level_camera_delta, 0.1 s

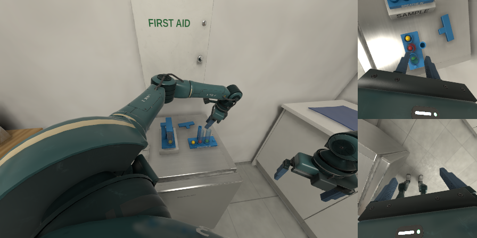R 395 405 191, 5 100 6, 84 -1 -55, 110. L 158 401 517, -35 92 18, 32 -6 95, 39. Base. Head 51 36. Camera 1410, 0 58 81, 100 0 0

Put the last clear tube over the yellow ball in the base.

R499500500500500500500 L462470509512479489500 B500500500
